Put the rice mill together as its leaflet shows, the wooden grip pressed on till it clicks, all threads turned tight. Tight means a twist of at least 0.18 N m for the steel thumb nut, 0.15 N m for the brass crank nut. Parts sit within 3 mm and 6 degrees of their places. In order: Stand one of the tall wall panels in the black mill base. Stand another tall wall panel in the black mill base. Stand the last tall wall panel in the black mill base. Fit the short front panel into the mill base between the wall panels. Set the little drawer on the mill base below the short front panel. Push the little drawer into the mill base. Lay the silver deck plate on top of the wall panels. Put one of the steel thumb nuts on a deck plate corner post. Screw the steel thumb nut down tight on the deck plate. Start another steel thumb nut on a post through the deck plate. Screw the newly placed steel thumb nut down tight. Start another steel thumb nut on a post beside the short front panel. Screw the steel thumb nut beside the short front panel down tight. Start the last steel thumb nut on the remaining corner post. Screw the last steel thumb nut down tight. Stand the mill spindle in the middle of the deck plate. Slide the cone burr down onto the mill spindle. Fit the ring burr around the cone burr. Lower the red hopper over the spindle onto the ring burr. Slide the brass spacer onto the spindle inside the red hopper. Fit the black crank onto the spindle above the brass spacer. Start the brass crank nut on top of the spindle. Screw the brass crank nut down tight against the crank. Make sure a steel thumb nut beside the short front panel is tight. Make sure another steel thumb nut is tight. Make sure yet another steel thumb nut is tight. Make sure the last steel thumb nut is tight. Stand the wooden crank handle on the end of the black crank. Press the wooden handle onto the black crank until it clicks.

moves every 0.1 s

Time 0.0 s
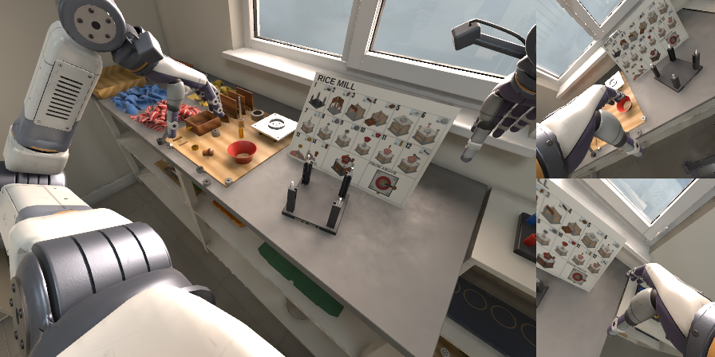C544 R596560335500600500568500573096t515488623i521606624m504606625r487607622l472604602e611531242 L464561357500600500432500427096t515512623i521394624m504394625r487393622l472396602e396573317

hold
B500503497
B500509489
B500519478
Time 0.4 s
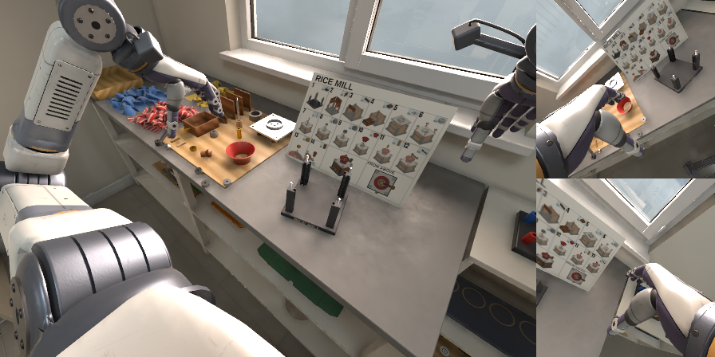C544 R596560336500600500568500573096t515488623i521606624m504606625r487607622l472604602e611531243 L464561357500600500432500427096t515512623i521394624m504394625r487393622l472396602e395573316

B500530467
B499540457
B497549448
B495556440
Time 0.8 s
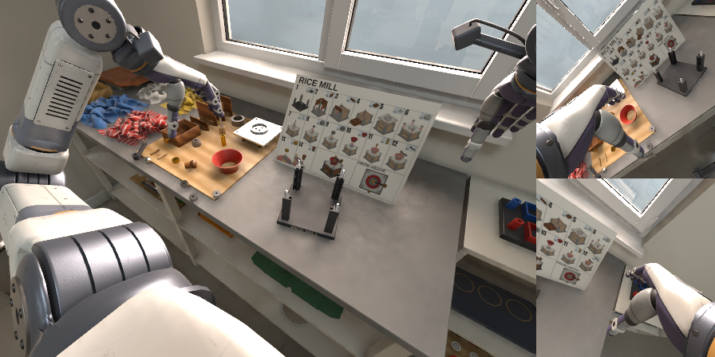C544 R596560335500600500568500573096t515488623i521606624m504606625r487607622l472604602e613531243 L464561357500600500432500427096t515512623i521394624m504394625r487393622l472396602e396573314

B492562434
B488566429
B485568427
B481568426
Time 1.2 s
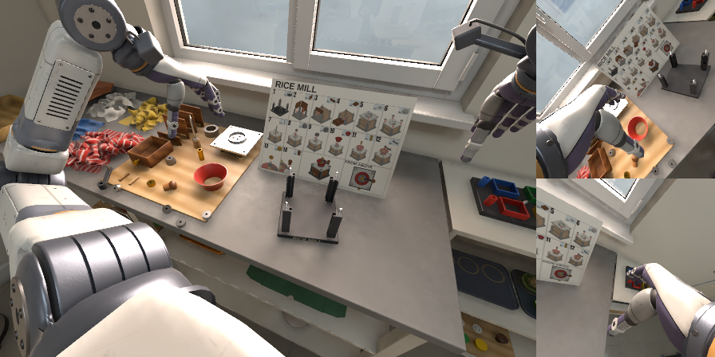C544 R596560335500600500568500573096t515488623i521606624m504606625r487607622l472604602e614531244 L464561357500600500432500427096t515512623i521394624m504394625r487393622l472396602e396573313

B477567426
B474564427
B473558431
B473551438
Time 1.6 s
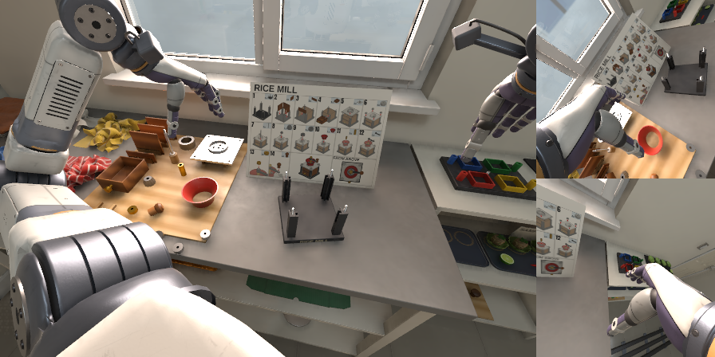C544 R596560335500600500568500573096t515488623i521606624m504606625r487607622l472604602e614531244 L464562357500600500432500427096t515512623i521394624m504394625r487393622l472396602e397573315

B474544445
B476536454
B481527463
B486519474
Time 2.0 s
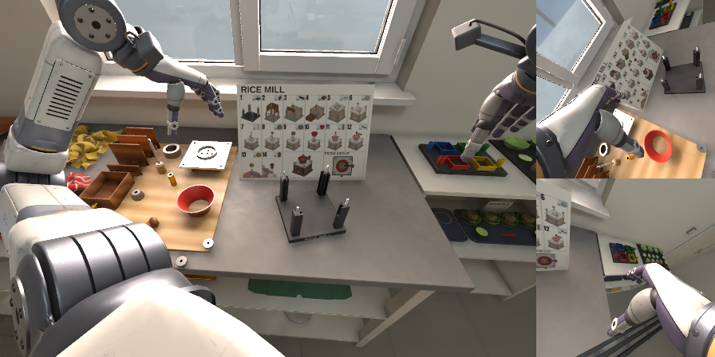C544 R596560335500600500568500573096t515488623i521606624m504606625r487607622l472604602e613531243 L464562357500600500432500427096t515512623i521394624m504394625r487393622l472396602e397573316

B491510484
hold
hold
hold
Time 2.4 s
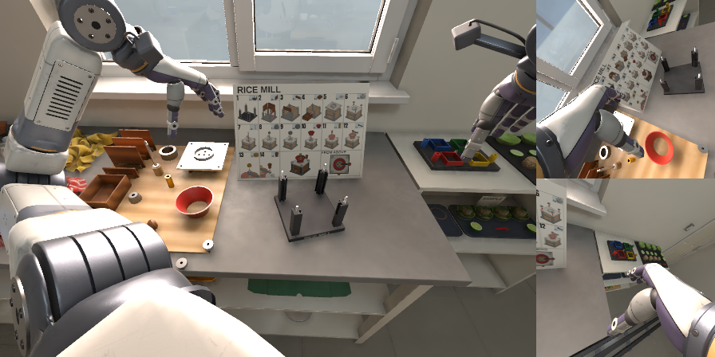C544 R596560335500600500568500573096t515488623i521606624m504606625r487607622l472604602e611531242 L464561357500600500432500427096t515512623i521394624m504394625r487393622l472396602e395573318

hold
hold
hold
hold
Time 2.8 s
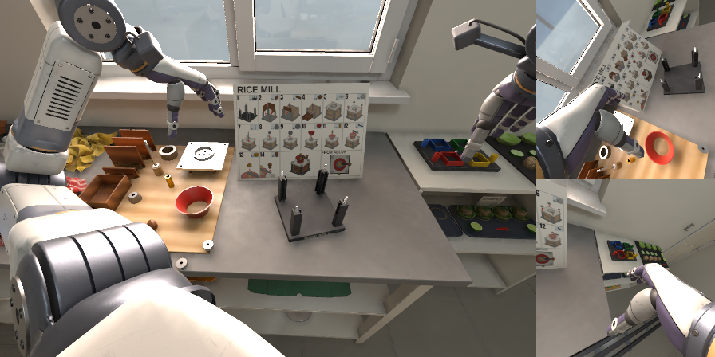C544 R596560335500600500568500573096t515488623i521606624m504606625r487607622l472604602e611531242 L464561357500600500432500427096t515512623i521394624m504394625r487393622l472396602e396573317

hold
hold
hold
hold
hold
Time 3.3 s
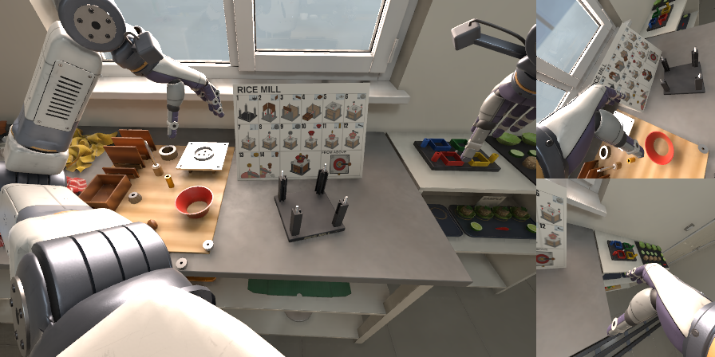C544 R596560335500600500568500573096t515488623i521606624m504606625r487607622l472604602e611531242 L464561357500600500432500427096t515512623i521394624m504394625r487393622l472396602e396573317

Li501500500m501500500r500516501l500505502
Li502500500r500543492l502529507
Li502500500m502500500r502562465l506558491
Lr503547448l507558463
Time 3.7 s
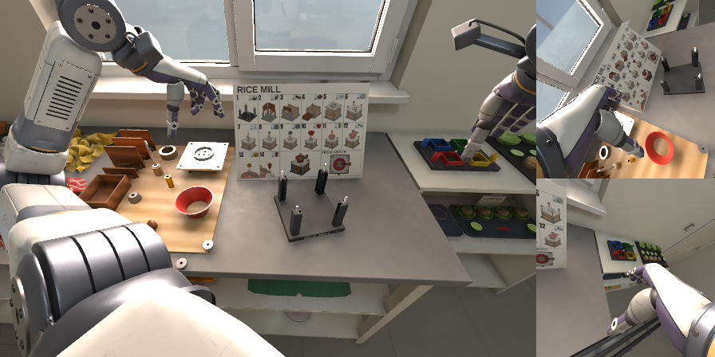C544 R596560335500600500568500573096t515488623i521606624m504606625r487607622l472604602e611531242 L464561357500600500432500427096t515512623i523395624m506394625r488451600l475444603e396573317

Ll505532455
Ll501507468
Ll500500490
Lr500499496l500499495
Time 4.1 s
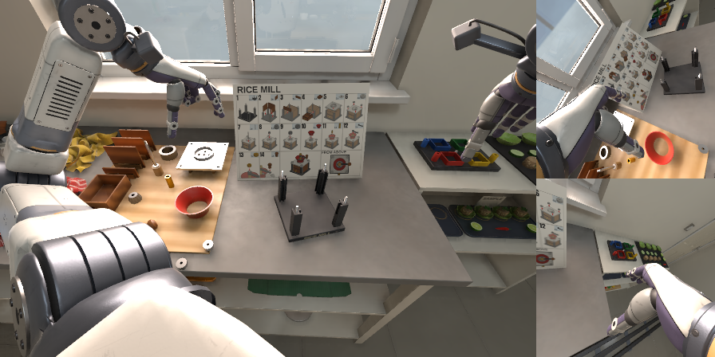C544 R596560335500600500568500573096t515488623i521606624m504606625r487607622l472604602e611531242 L464561357500600500432500427096t515512623i523394624m506394625r490461570l479462562e396573317

R499500500 Lr500500498l501500498
R497502501501500502500 Lr500500498
R493504503502500506500 Lr500500498l500500499
R489507505504501510500e503505498
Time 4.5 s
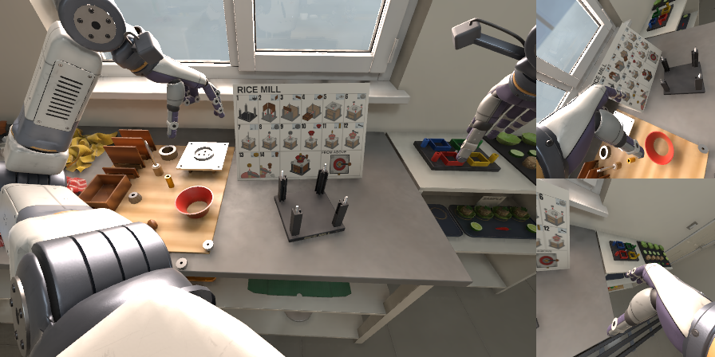C544 R594561336495600502568502573096t515488623i521606624m504606625r487607622l472604602e612531242 L464561357500600500432500427096t515512623i523394624m506394625r490460567l479461560e396573317

R484509507505502514500e503506499
R479511509506502517500e503509500
R474511511507503521500e503512501 L500500499
R469510512508504526500e504514500
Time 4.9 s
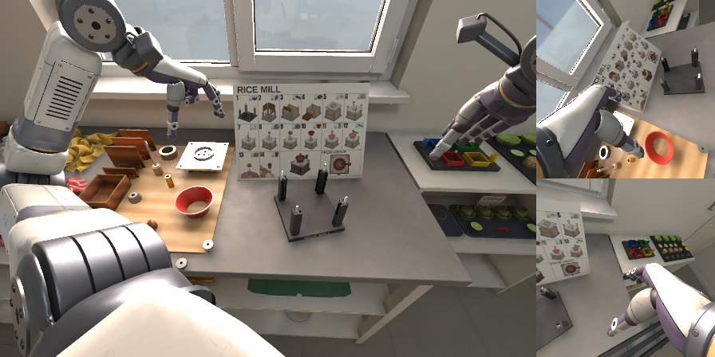C544 R585564340472596510569512572096t515488623i521606624m504606625r487607622l472604602e613534242 L464561356500600500432500427096t515512623i523394624m506394625r490460566l479461560e396573317

R465508512508506531500e505516499
R463505511507508535500e506518497
R461501511507509539500e506522498 L500500500
R461496512506511544500e506523497
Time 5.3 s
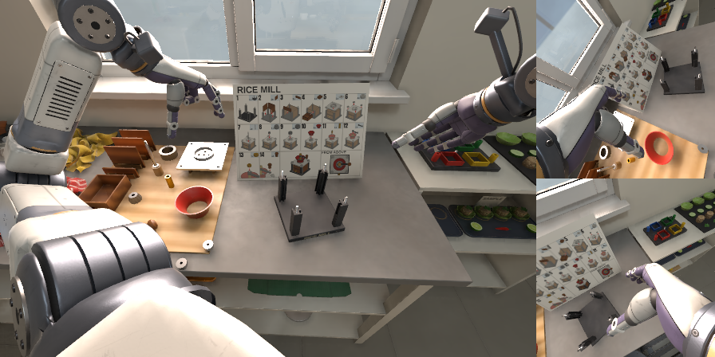C544 R569565345434571524564537567096t515488623i521606624m504606625r487607622l472604602e615541242 L464562356500600500432500427096t515512623i523394624m506394625r490460566l479461560e396573317

R462490512504513549500e506525496
R467483511501515553500e505526496
R473477510498517558500e505529496
R482473510495518562500e505530494
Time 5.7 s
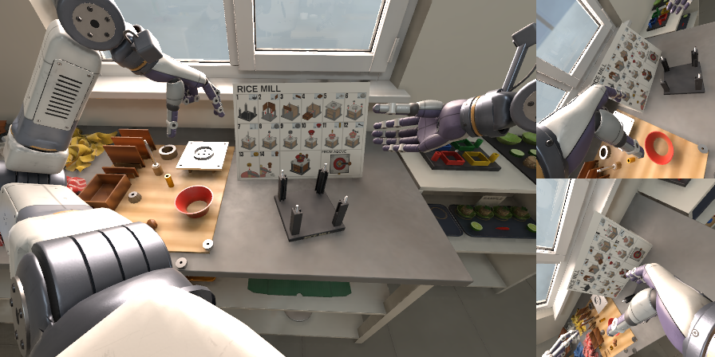C544 R555556350410513541536574556096t515488623i521606624m504606625r487607622l472604602e616551240 L464561356500600500432500427096t515512623i523394624m506394625r490460566l479461560e396573317

R494470511492519566500e505529492
R508471511489519569500e504532491
R522473511487518572500e503534490
R535480511485518574500e502534489
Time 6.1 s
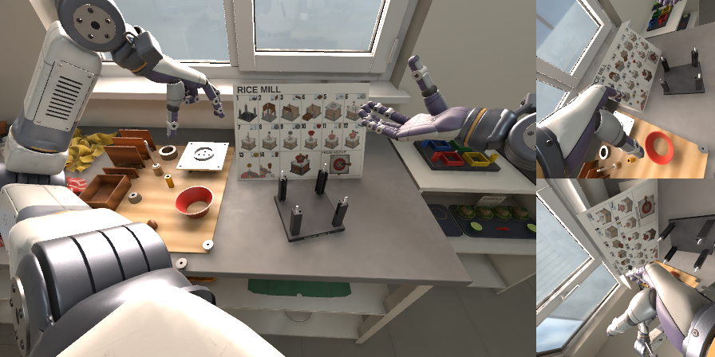C544 R561542355444448565470585542096t515488623i521606624m504606625r487607622l472604602e618562237 L464561356500600500432500427096t515512623i523394624m506394625r490460566l479461560e396573317

R546488513484517575500e500532491
R546493518487517568500
R537493527494518554500
R524492536499521539500
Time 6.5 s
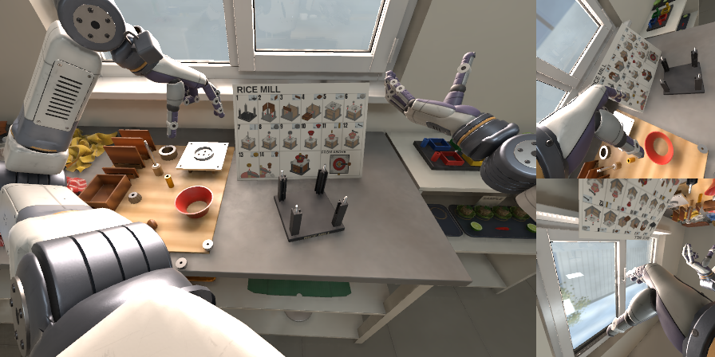C544 R578539362505438578424549544096t515488623i521606624m504606625r487607622l472604602e616571237 L464561356500600500432500427096t515512623i523394624m506394625r490460566l479461560e395573318

R516494539500523529500e476496535
R513499537498525524500e473492537
R511507531496527521500
R509514525493528520500
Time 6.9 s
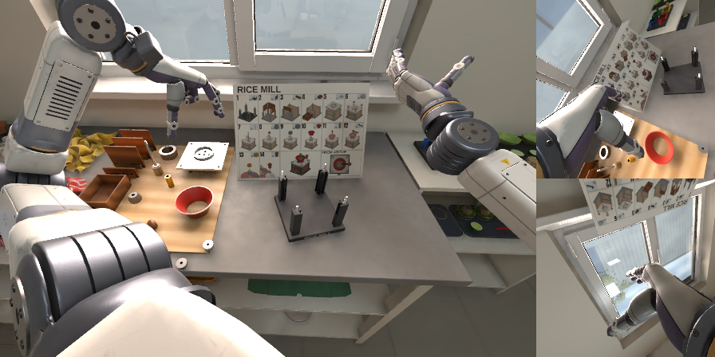C544 R587540377555452568432521570096t515488623i521606624m504606625r487607622l472604602e607570250 L464561356500600500432500427096t515512623i523394624m506394625r490460566l479461560e396573317

R505521519491528518500
R501526512488528517500e466487531
R500532504485528517500e466487528
R509534495482528522500e471485522
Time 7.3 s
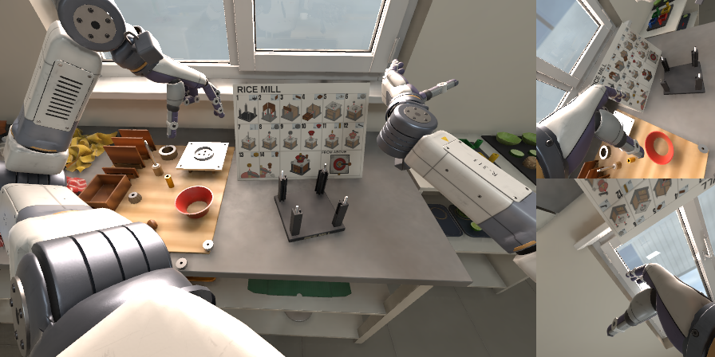C544 R589552380585479548456520588096t515488623i521606624m504606625r487607622l472604602e595566261 L464561356500600500432500427096t515512623i523394624m506394625r490460566l479461560e396573317

R520538489480524529500e480490514
R525538485480519535500e489492508
R520539483481515538500e494494504
R510537481481512538500e496494502
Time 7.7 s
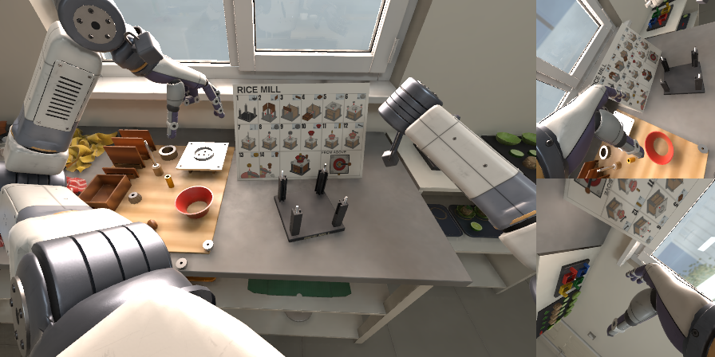C544 R598569373593530524468527591096t515488623i521606624m504606625r487607622l472604602e589563266 L464561356500600500432500427096t515512623i523394624m506394625r490460566l479461560e395573317

R499535479481509538500e497495502
R495532477483508538500e501497499
R500529474486508539500e509499495
R507526473489510539500e514503491
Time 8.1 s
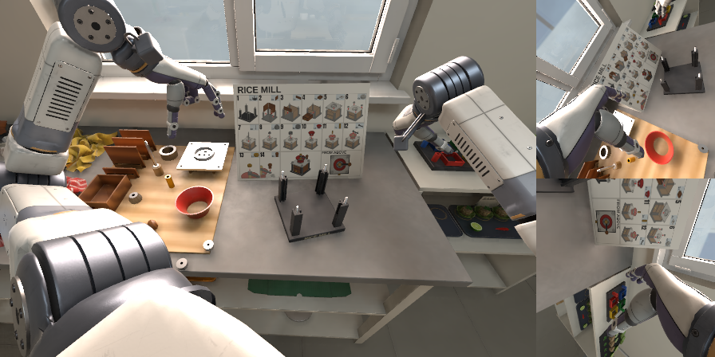C544 R596583363567574504463529588096t515488623i521606624m504606625r487607622l472604602e590562265 L464562356500600500432500427096t515512623i523394624m506394625r490460566l479461560e396573317

R510521472491510539500e518504489
R509515473492510538500e518504488
R506507475493509536500e517503487
R503501477494508534500e515503488
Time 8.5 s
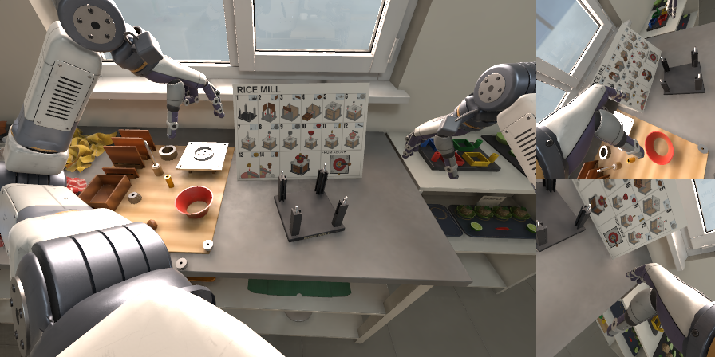C544 R597588352524597489463519591096t515488623i521606624m504606625r487607622l472604602e596563261 L464561356500600500432500427096t515512623i523394624m506394625r490460566l479461560e395573317

R502497479496506531500e515504488
R503494481497505528500e513505489
R504491482497504525500e511504490
R503489485498503523500e510502490
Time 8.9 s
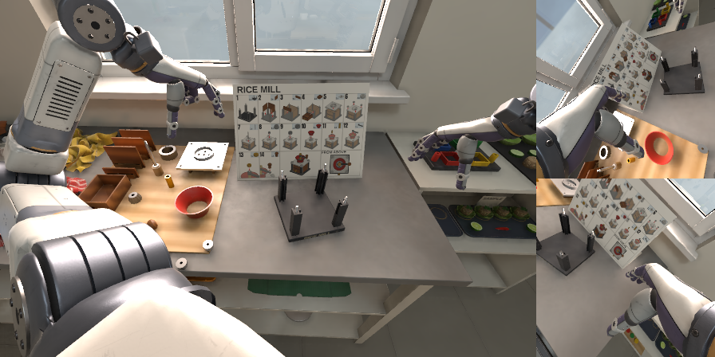C544 R597586346491598485463510592096t515488623i521606624m504606625r487607622l472604602e601565257 L464561356500600500432500427096t515512623i523394624m506394625r490460566l479461560e395573317

R503489486498503520500
R503489488499502517500
R503490490499502514500
R503492492500501511500
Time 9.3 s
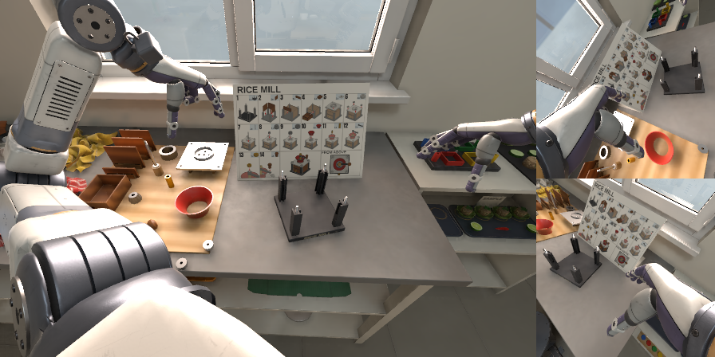C544 R597582341467593485464503593096t515488623i521606624m504606625r487607622l472604602e604566254 L464561356500600500432500427096t515512623i523394624m506394625r490460566l479461560e395573317

R502494494500501508500
R502496496500500505500
R501497498500500503500
R500499500
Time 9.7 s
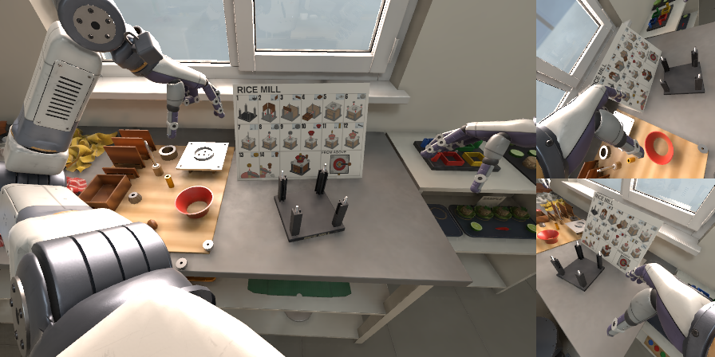C544 R598580339459590485465500594096t515488623i521606624m504606625r487607622l472604602e605566253 L464561356500600500432500427096t515512623i523394624m506394625r490460566l479461560e395573317

hold
hold
hold
L489505506500497500500t500495501i500507501m500506500
L477510513500495500500t500488501i500515501m500512500
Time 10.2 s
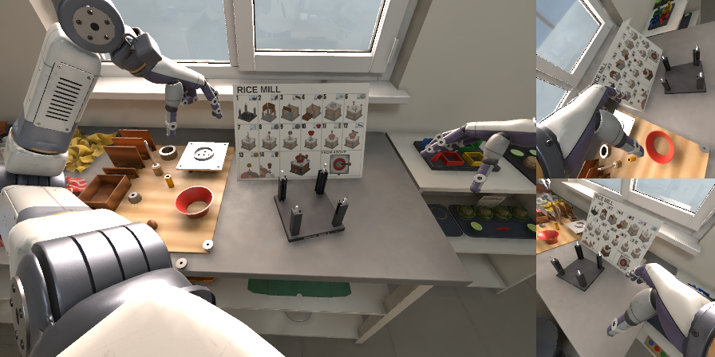C544 R597580339459590485465500594096t515488623i521606624m504606625r487607622l472604602e605566253 L462562358500600500434500425096t515509624i523399625m506397625r490460566l479461560e395574317

L463516520500491500500t500487501i501514501m500512500
L455520524500489500500t500487500i501511500m500512500
L450522527500488500500t500488500i500511500m500512500
L449522528500488500500t500487500i500511500m500512500e496517480
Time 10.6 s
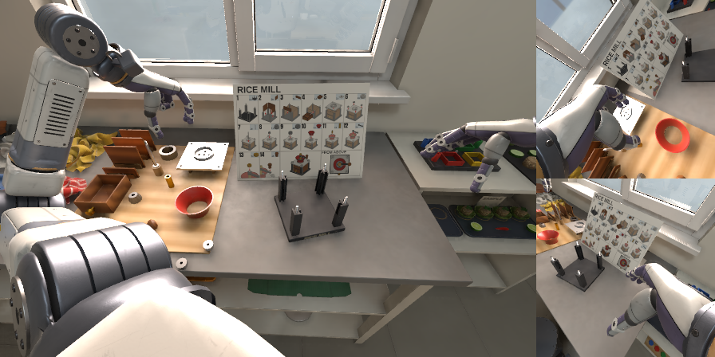C544 R597580339459590485465500594096t515488623i521606624m504606625r487607622l472604602e605566253 L445570367501600500445500417062t515492624i524416626m506414625r490460566l479461560e394583310

L450522527501488500500t500487500i500511500m500512500e496514481
L450522527501488501500t500489500i500512500m500512500e496511483
L449522527501488501500t500490500i500513500m500512500
L450521528500488501500t500491500i500506500m500511500
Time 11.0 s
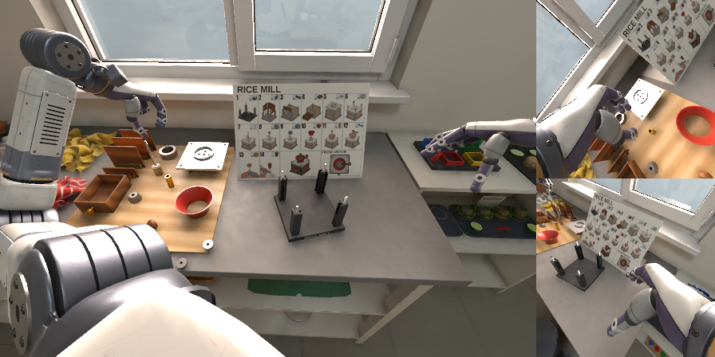C544 R597580339459590485465500594096t515488623i521606624m504606625r487607622l472604602e605566253 L426578377501600500458500409033t515478624i524431626m506429625r490460566l479461560e393587304

L450522528500488500500t500492500i500505500m500505500
L450522528500488500500t500497500m500504500
L450522527501488501500t500501500m500501500
L450522527501488501500t500493498i499505498m500505498r500500499l500500499e498497498
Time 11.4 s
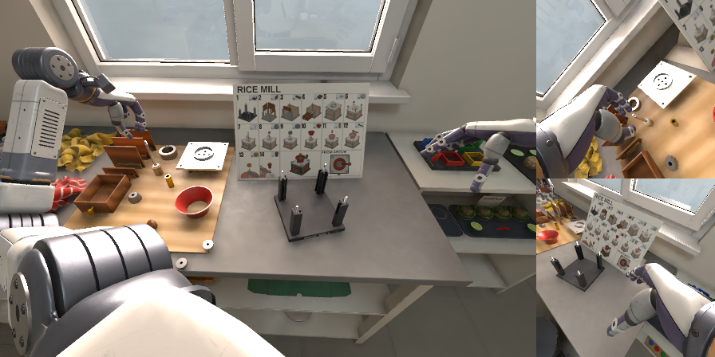C544 R597580339459590485465500594096t515488623i521606624m504606625r487607622l472604602e605566253 L409586387501600499471500404025t515474624i524434626m506434625r490460566l479461560e393589302

L450522527501488501500t500499500i500501500m500501500r499500500l501500500
L450521528501488500500t500493498i500503499m500503499r500500499l500500499
L451521529501488501500t501489497i499505499m500505499r500500497l501499498
L454522527501489501500t500501500i500498500m500499500r500500501l500500501
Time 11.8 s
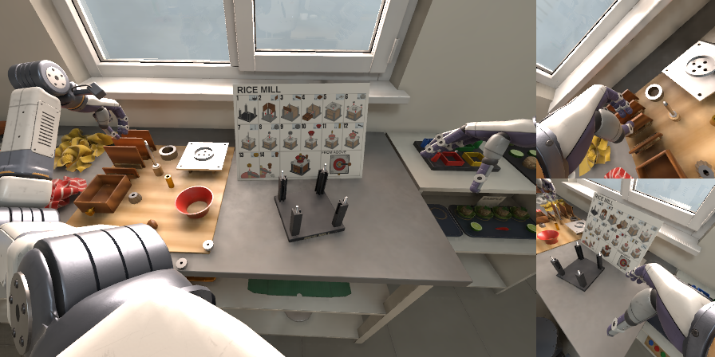C544 R597580339459590485465500594096t515488623i521606624m504606625r487607622l472604602e605566253 L390595397501600500487500401013t515466623i523439624m506438624r490460564l479461558e393587304

L467524519501492501500t500505502m500497501
L482524511501495500500r500500502
L495516504
Lt500501500
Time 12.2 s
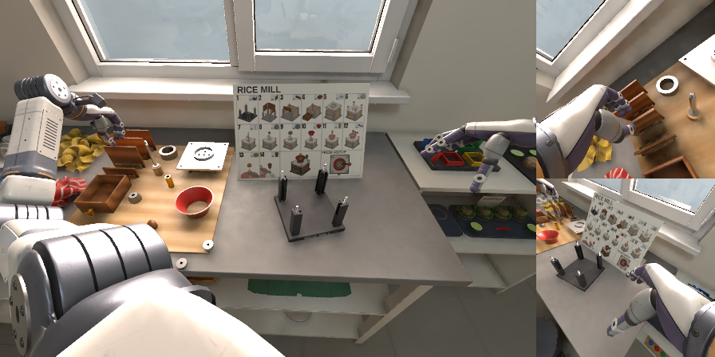C544 R597580339459590485465500594096t515488623i521606624m504606625r487607622l472604602e605566253 L380603402501600500495500400022t515471624i524435625m506435625r490460566l479461560e394587305

L501501500
hold
L500500501
hold
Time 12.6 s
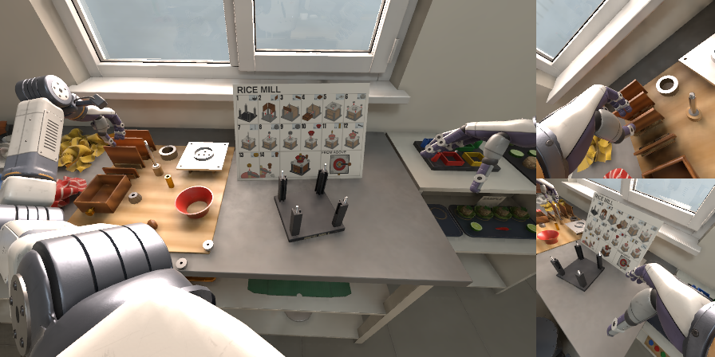C544 R597580339459590485465500594096t515488623i521606624m504606625r487607622l472604602e605566253 L381604402500600501495501400022t515472624i524435625m506435625r490460566l479461560e394587305

hold
L499508500
L498516501
L498523501499499500500e500505495
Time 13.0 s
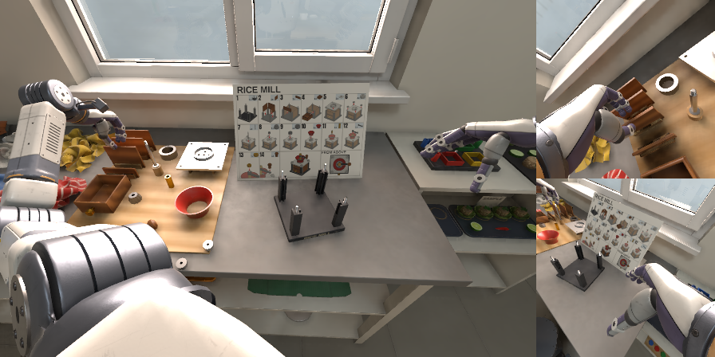C544 R597580339459590485465500594096t515488623i521606624m504606625r487607622l472604602e605566253 L380607403500600501495501400022t515472624i524435625m506435625r490460566l479461560e394588305

R500500500 L499522501e500505495
L500520500e500505495
L500515499
L500509500
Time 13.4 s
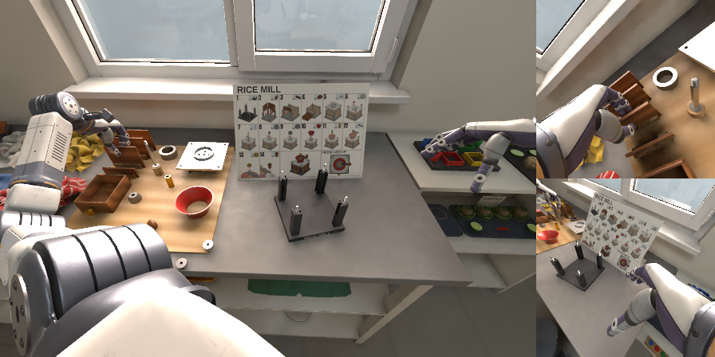C544 R597580339459590485465500594096t515488623i521606624m504606625r487607622l472604602e605566253 L380614403500600500496500400022t515472624i524435625m506435625r490460566l479461560e394590303

hold
hold
hold
hold
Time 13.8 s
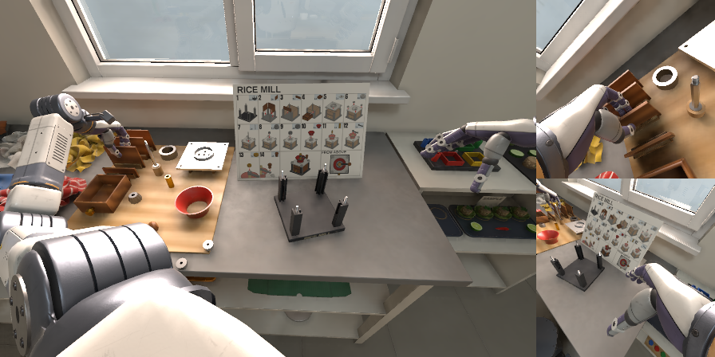C544 R598580339459590485465500594096t515488623i521606624m504606625r487607622l472604602e605566253 L380615403500600500495500400022t515472624i524435625m506435625r490460566l479461560e394590303

Lt500495500i500504500m500505500
hold
Li500504500m500505500
Lt500496500i500504500m500505500
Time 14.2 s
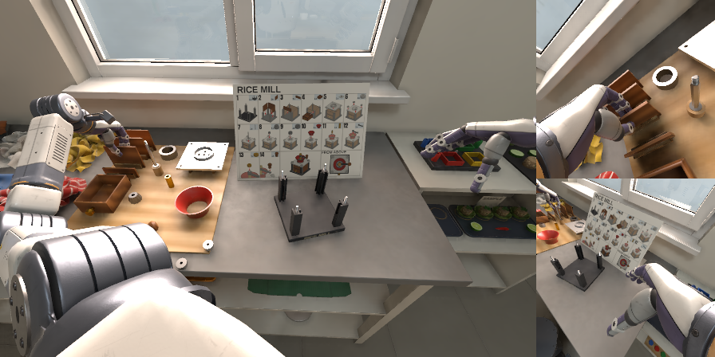C544 R598580339459590485465500594096t515488623i521606624m504606625r487607622l472604602e605566253 L380615403500600500495500400012t515467624i524439625m506440625r490460566l479461560e394590303

Lt500496500i500504500m500505500
Lt500496500i500504500
Lt500499500i500501500m500501500
Lt500492497i499504499m500504498r500499499l500499499
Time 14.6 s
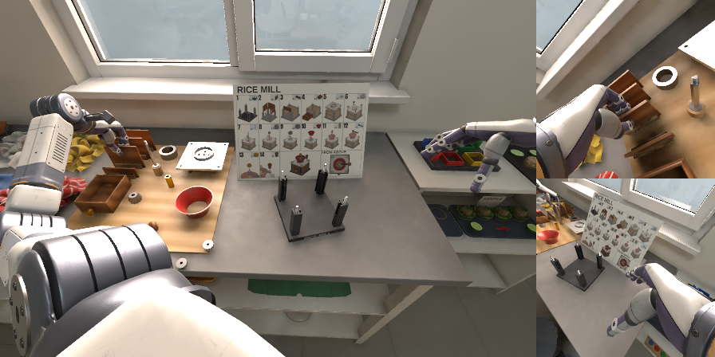C544 R598580339459590485465500594096t515488623i521606624m504606625r487607622l472604602e605566253 L380615403500600500495500400005t515464624i524443625m506444625r490460566l479461560e394590303

Lt501484494i499507497m500508496r500500497l501500497
Lt502481492i498509496m499510495l501500497
Lm499510495r500500497l501500497
Lt502483493r500500497l501500497
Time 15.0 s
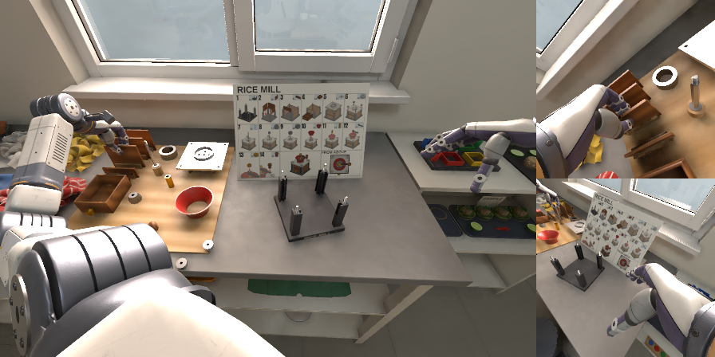C544 R598580339459590485465500594096t515488623i521606624m504606625r487607622l472604602e605566253 L380615403500600500495500400001t515461623i523445624m506445625r490460563l479461556e394590303

Lr500500497
Lr500500497l500500498
Lr500500497l500500498
L500499500
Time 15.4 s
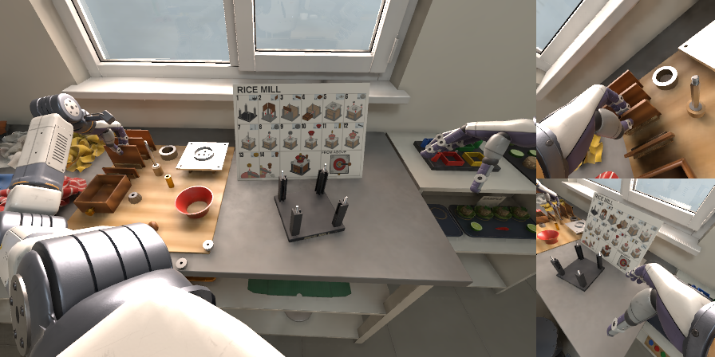C544 R598580339459590485465500594096t515488623i521606624m504606625r487607622l472604602e605566253 L380615403500600500495500400001t515461623i523445624m506445625r490460559l479461553e394590303

L500489500r500499498l500499498
L500474500
L500457500
L501445500r499499499l500499499
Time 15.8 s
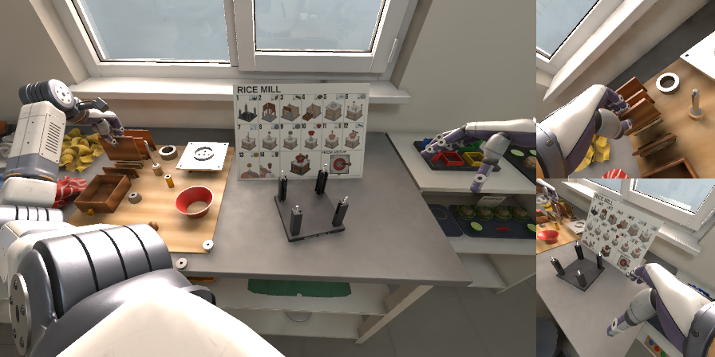C544 R598580339459590485465500594096t515488623i521606624m504606625r487607622l472604602e605566253 L380604403500600500495500400001t515461623i523444624m506445625r490459557l479460552e394587305

L505439500
L512440500
L526448500500499500500i499508497r500499499l500499499
L541460499500498500500e500486508
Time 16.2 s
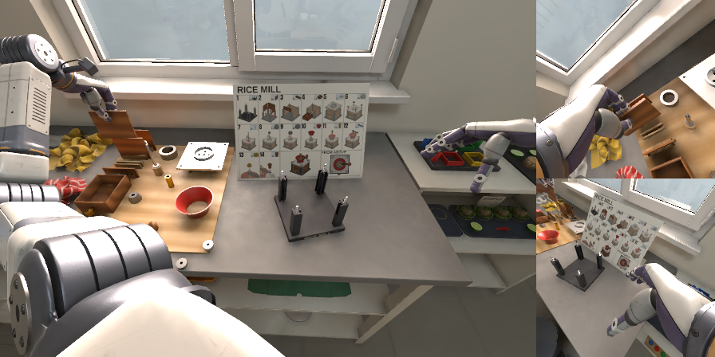C544 R598580339459590485465500594096t515488623i521606624m504606625r487607622l472604602e605566253 L386582403500600500496500400001t515461623i523444624m506445625r490458556l478458551e393579311

L553476499500497500500
L560488499500497500500
L562497499499496500500
L562499500500496500500
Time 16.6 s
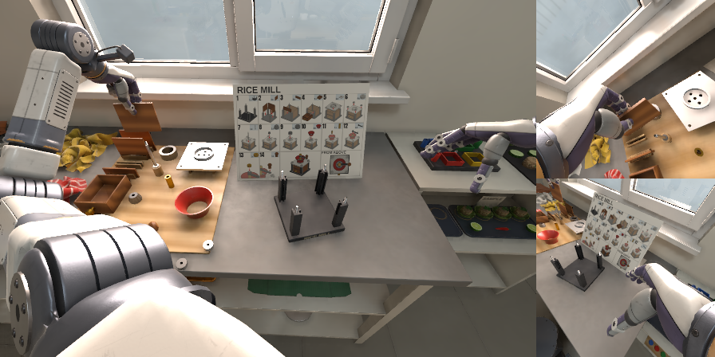C544 R598580339459590485465500594096t515488623i521606624m504606625r487607622l472604602e605567253 L406578402500600500500500400001t516460623i523444624m506445625r490458556l478458551e394577312

L563499500500497500500
L563500498500497499500e502486510
L563499496500497499500
L562500494500497499500
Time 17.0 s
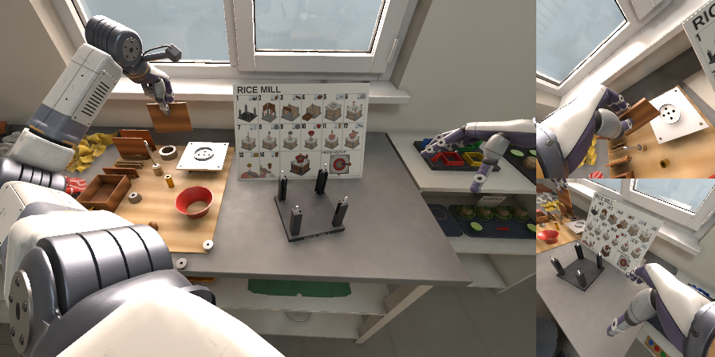C544 R598580339459590485465500594096t515488623i521606624m504606625r487607622l472604602e605566253 L433577401500600500505500400001t516460623i523444624m506445625r490458556l478458551e395573316

L562499492500497500500t501484494r500499500
L561499490499497500500
L562499487500496499500
L561499485500496499500
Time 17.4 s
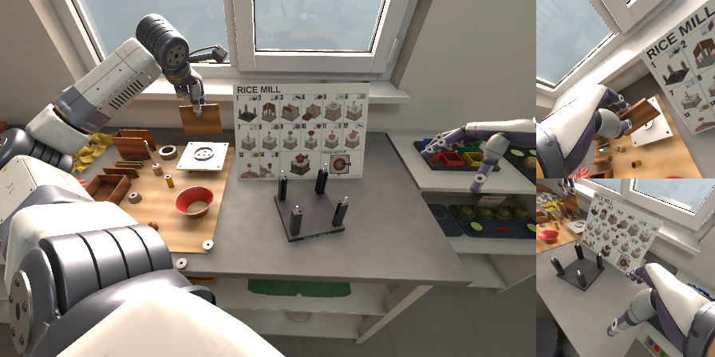C544 R598580339459590485465500594096t515488623i521606624m504606625r487607622l472604602e605566253 L456577397500600500510500400001t515461623i523444624m506445625r490457556l478458551e398564323

L560499482500497499500
L559499480500497500500
L558500478500497500500
L558499476500497500500e528461523
